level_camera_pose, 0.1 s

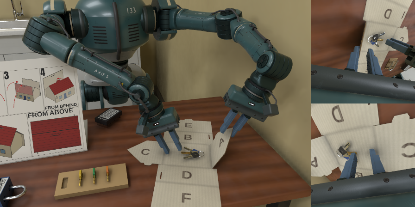R 44 459 582, 42 91 -6, -90 42 13, 30. L 197 383 561, -39 92 6, -91 -39 13, 18. Base. Camera 482, -1 47 88, 100 2 0
R511615396542591494410542513030 L549596390461592506409461513018 B500500500

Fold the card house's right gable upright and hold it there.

R511616395542590494410543513030 L546595391475597503404474514001
